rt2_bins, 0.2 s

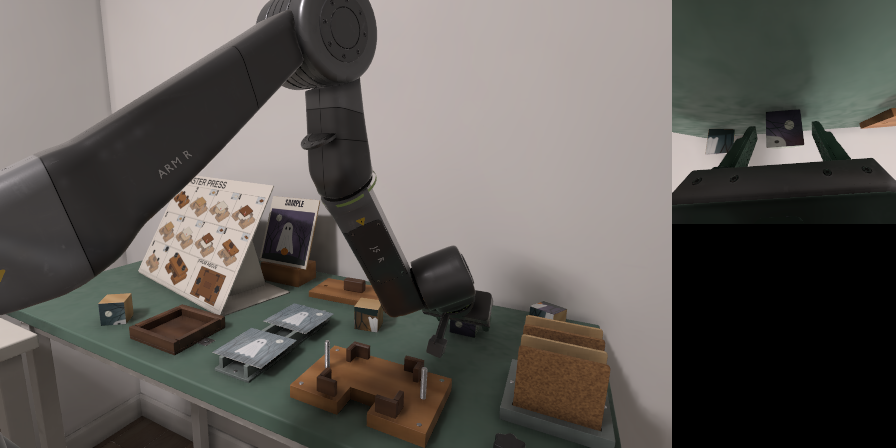R 750 -252 34, 78 0 -62, 0 100 0, 72. Base. Camera 12 -379 366, 86 47 -20, 48 -88 1

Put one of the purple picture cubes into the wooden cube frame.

0 133 128 124 128 128 128 87 128 128 128
